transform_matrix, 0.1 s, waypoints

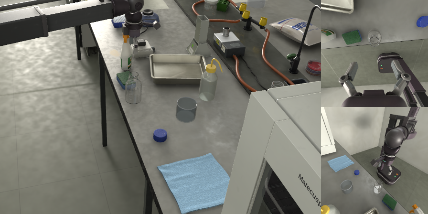R 282 -896 1157, 0 0 -100, -100 5 0, 70. Camera -1069 -530 1979, 73 -27 -62, -30 -95 6
matrix: -0.049 -0.999 -0.003 0.282 -0.999 0.049 -0.004 -0.896 0.004 0.003 -1.000 1.157; gripper: 0.070

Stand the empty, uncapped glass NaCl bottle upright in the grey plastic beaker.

matrix: -0.065 -0.998 0.000 0.282 -0.998 0.065 -0.001 -0.896 0.001 0.000 -1.000 1.119
